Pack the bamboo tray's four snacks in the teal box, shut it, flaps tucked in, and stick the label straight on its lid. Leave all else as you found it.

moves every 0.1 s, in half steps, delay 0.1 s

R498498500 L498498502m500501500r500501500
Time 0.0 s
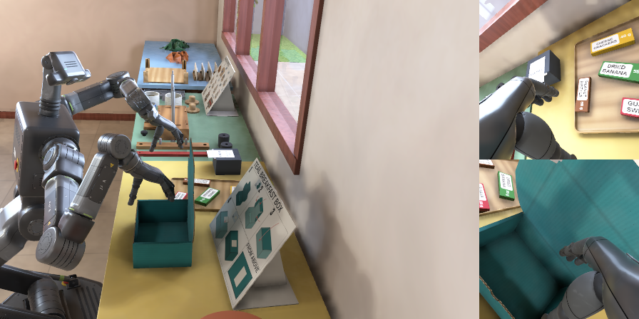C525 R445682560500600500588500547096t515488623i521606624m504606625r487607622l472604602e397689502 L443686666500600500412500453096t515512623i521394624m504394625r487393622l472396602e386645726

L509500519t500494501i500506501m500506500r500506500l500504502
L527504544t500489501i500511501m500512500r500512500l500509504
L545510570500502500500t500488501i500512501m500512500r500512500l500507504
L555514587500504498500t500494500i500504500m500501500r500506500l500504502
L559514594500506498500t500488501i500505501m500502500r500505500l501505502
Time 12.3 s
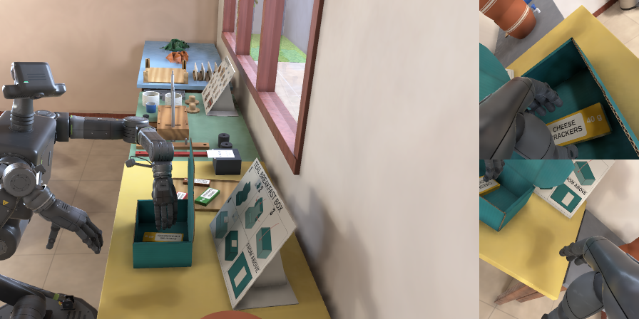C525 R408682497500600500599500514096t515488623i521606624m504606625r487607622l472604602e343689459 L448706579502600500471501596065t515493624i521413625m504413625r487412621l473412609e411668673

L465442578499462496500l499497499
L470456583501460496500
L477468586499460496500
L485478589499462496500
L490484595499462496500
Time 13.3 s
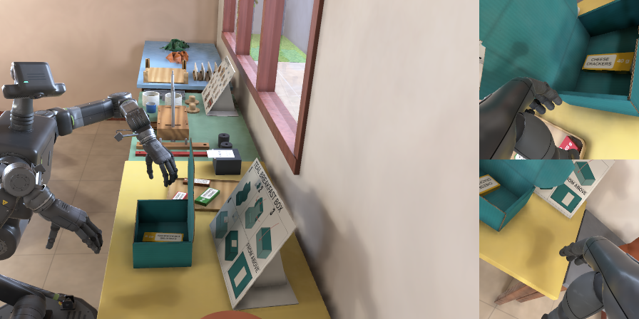C525 R408682497500600500599500514096t515488623i521606624m504606625r487607622l472604602e343689459 L444697624508600501419506558068t515495624i521412625m504412625r487411621l473411609e388661709

L552526601499472504500
L564530589499476506500
L577532579499480506500e496510503
L588532564499484506500e516508487
L598530546499490504500e534510473
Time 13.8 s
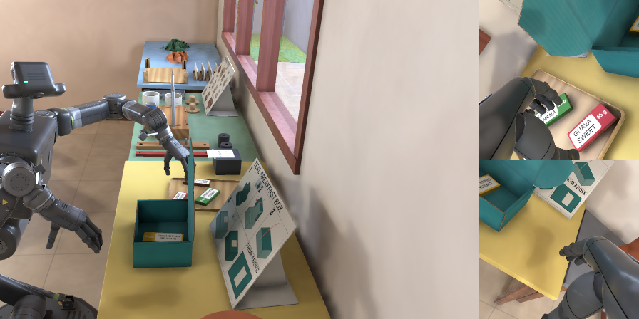C525 R408682497500600500599500514096t515488623i521606624m504606625r487607622l472604602e343689459 L461704645503600500409502541068t515495624i521412625m504412625r487411621l473411609e384664712

L605532527501496504500e550514456
L603530511500502502500
L589528497500504500500
L565524490
L533514491
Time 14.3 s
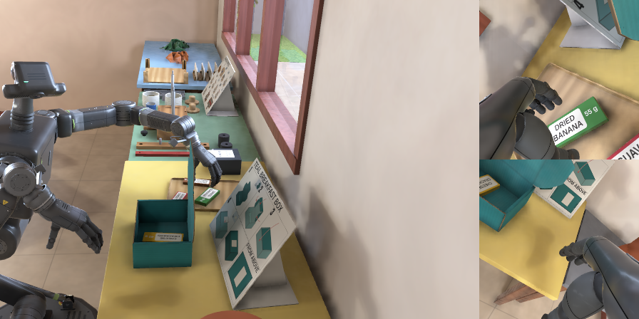C525 R409682497500600500599500514096t515488623i521606624m504606625r487607622l472604602e343689459 L484712648500600500409500541068t515495624i521412625m504412625r487411621l473411609e396668701

hold
hold
hold
L498522502500502500500
L498544502500504500500
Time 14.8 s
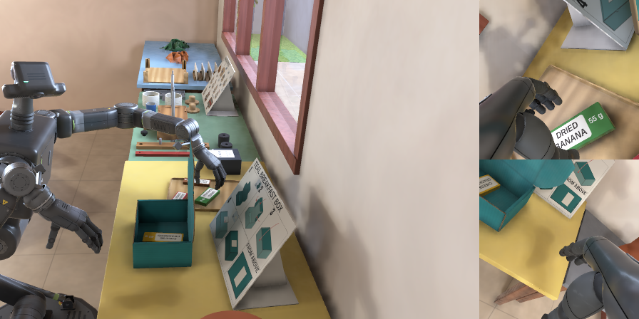C525 R408682497500600500599500514096t515488623i521606624m504606625r487607622l472604602e343689459 L485714647500600500409500541068t515495624i521412625m504412625r487411621l473411609e397669700

L496554503
L496544503
L496536503
L498526502e500506500
L498514500
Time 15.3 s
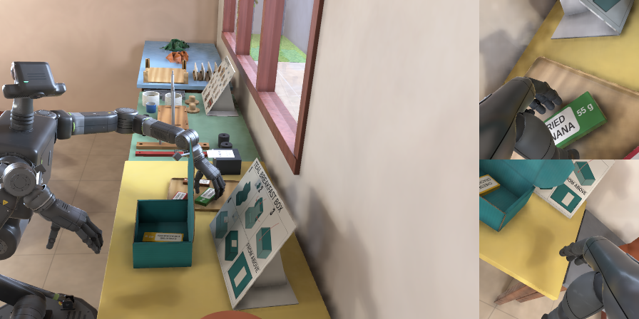C525 R408682497500600500599500514096t515488623i521606624m504606625r487607622l472604602e343689459 L485725647500600500409500542068t515495624i521412625m504412625r487411621l473411609e396674699

L498504500
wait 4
L496500503
hold
hold
L498500502
Lm500501501
hold
Lt500493500i500506500m500506500r500506500l500503500
Lt500488500i500512500m500511500r500512500l500509500
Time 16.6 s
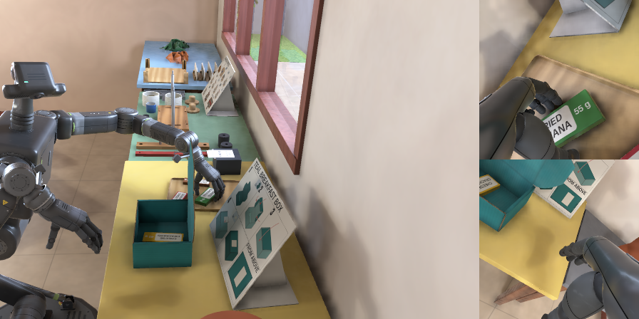C525 R408682497500600500599500514096t515488623i521606624m504606625r487607622l472604602e343689459 L485725647501600500409501542068t515495624i521412625m504411626r487411621l473412609e396674700

Lt500488500i500512500m500512500r500512500l500508499
Lt500489500i500512500m500512500r500512500l499505498
Lt500494500i500501500m500510500r500505500l499507499
Lt501493499i500503499m500498499r500501500l500503500
Lt501484498i500506499m500499499r500501500
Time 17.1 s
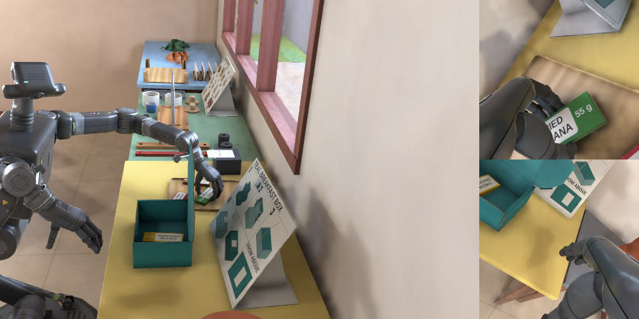C525 R408682497500600500599500514096t515488623i521606624m504606625r487607622l472604602e343689459 L485725647501600500409500542047t515486625i521424626m504425626r487425622l472425609e396674700

Lt501477496i500510498m500501499r500502500
L494492499500502500500t501479496m500504499
L485474494500504500500t501478496i500514498m500507499l500503500
L464456491497508496500r501504499
L438442491497514490500
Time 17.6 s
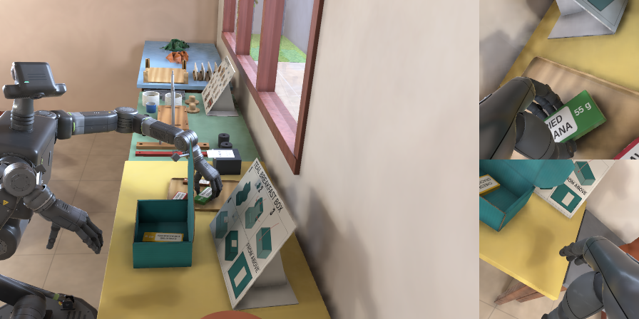C525 R409682497500600500599500514096t515488623i521606624m504606625r487607622l472604602e343689459 L482722646501600500411501545045t516484624i521424625m504424625r487424622l473427609e395673702

L414440491494518487500
L403440486493518481500
L400444479493520479500e430488557
L400446468492522475500e434488548
L408446455492524475500
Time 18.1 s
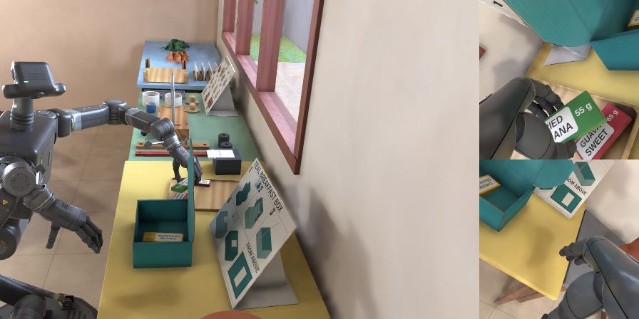C525 R408682497500600500599500514096t515488623i521606624m504606625r487607622l472604602e343689459 L460708642517598494420517558045t516484624i521424626m504424625r488424622l473428609e379670716

L418450438494526477500
L434452421499526480500
L450458408502528486500t500477496
L466464398505530493500
L482472393508532499500e576476442
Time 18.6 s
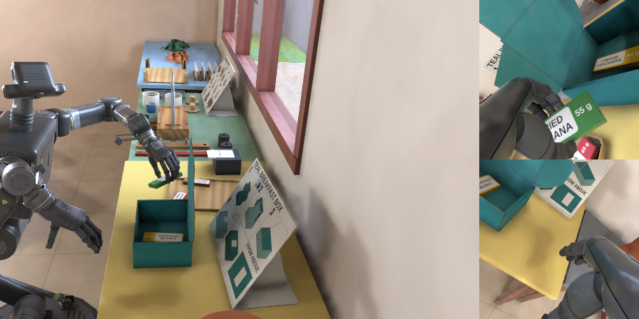C525 R408682497500600500599500514096t515488623i521606624m504606625r487607622l472604602e343689459 L445697622529595488439528574045t515484625i521424626m504424625r488424622l473428609e381669715

L496480389511532504500e586470428
L504488394514532510500
L513496395514532514500
L517504400515532518500
L522516402513530520500
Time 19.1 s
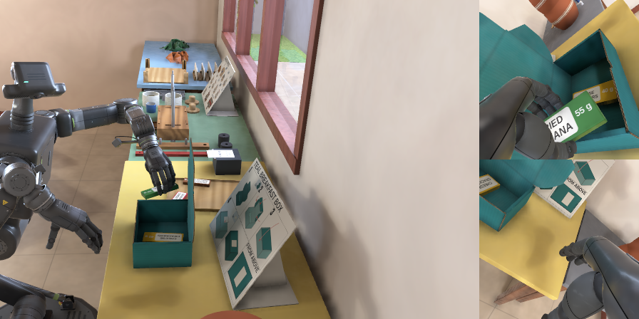C525 R408682497500600500599500514096t515488623i521606624m504606625r487607622l472604602e343689459 L447695595518598492460514590045t515484625i521424626m504424625r488424622l473428609e401663694

L524528403513530520500
L525544411511528519500
L525564421508528515500
L520574442506522511500e524536418
L511574468503518508500
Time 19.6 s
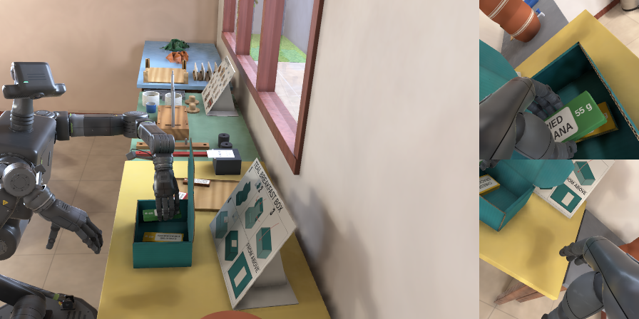C525 R408682497500600500599500514096t515488623i521606624m504606625r487607622l472604602e343689459 L452708575501600500482501598045t515484625i521424626m504424625r488424622l473428609e413668668

L506554487t499477495
L500528498500504500500
L498504500
hold
hold
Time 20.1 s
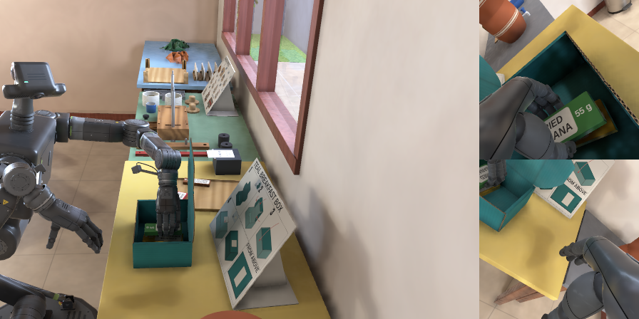C525 R408682497500600500599500514096t515488623i521606624m504606625r487607622l472604602e343689459 L453716573500600500486500599045t514484625i521424626m504424625r488424622l473428609e414672664

hold
hold
hold
L500496502
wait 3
L498512500
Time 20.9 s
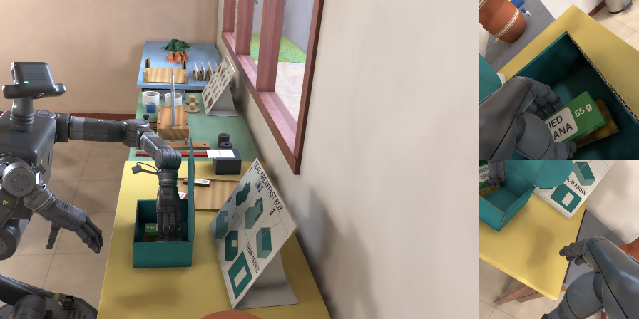C525 R408682497500600500599500514096t515488623i521606624m504606625r487607622l472604602e343689459 L453716573500600500486500599045t514484625i521424626m504424625r488424622l473428609e414672664

L496526503
L496530503
L498522502t501478495r500503499
L498510500
hold
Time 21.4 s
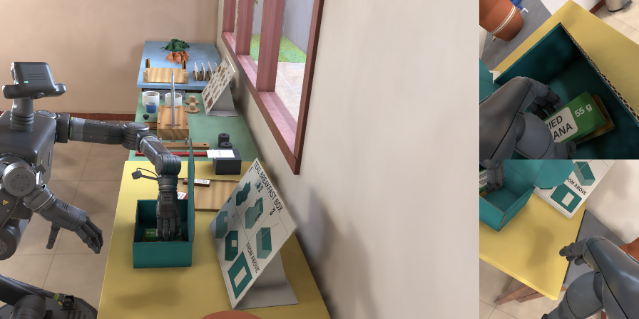C525 R408682497500600500599500514096t515488623i521606624m504606625r487607622l472604602e343689459 L453721573500600500486500599045t515484624i521425626m504424625r488424621l473428609e413676664

hold
L498498502t501483497i499510498m500504499r500502500
Lt500494500i500503500m500501500r500501500
Lt500501500i500499500m500499500r500499500l500499500
Lt500501500i500499500m500499500r500499500l500498500
Lt500501500i500498500m500498500r500498500l500497500
Lt500502500i500498500m500497500r500497500l500497500
Lt500505500i500494500m500495500r500494500l500493500
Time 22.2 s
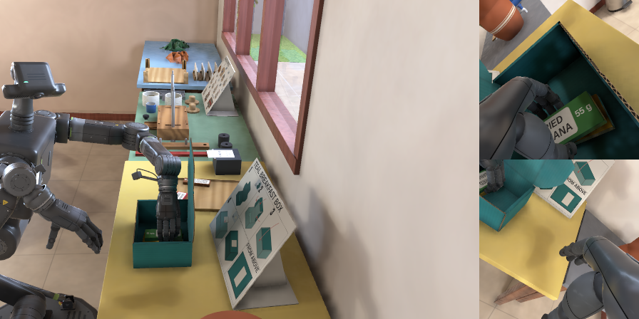C525 R408682497500600500599500514096t515488623i521606624m504606625r487607622l472604602e343689459 L453721573500600500486500599050t515487625i521422626m504422625r487422621l473425609e413676664

Li500494500m500495500r500494500l500489500
Lm500496500
Ll500495500
L496492503r500499500
L493468509500492498500
